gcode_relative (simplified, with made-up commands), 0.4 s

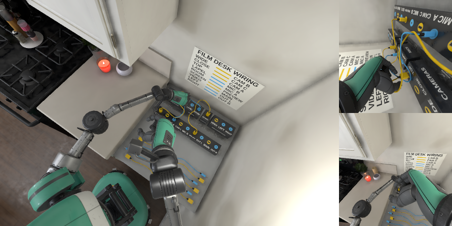R 474 120 509, -20 64 -74, 95 30 0, 16, tips 15 25 124, 15 69 125, 6 43 74, -10 40 66, -22 39 59. L 820 226 111, 71 21 -67, -29 96 0, 14, tips 15 -26 124, 15 -67 125, 6 -44 74, -10 -40 66, -22 -40 59. Base. Camera 400 -21 1028, 29 23 -93, 77 -63 8

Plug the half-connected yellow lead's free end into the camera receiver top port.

T1 G91 G1 X0.0 Y0.0 Z0.0 A0.0 B0.0 C0.0 S16.5
T2 G91 G1 X1.2 Y0.4 Z-1.4 A0.0 B0.0 C0.5 S12.8
T2 M100 (thumb) -0.1 -1.9 0.0
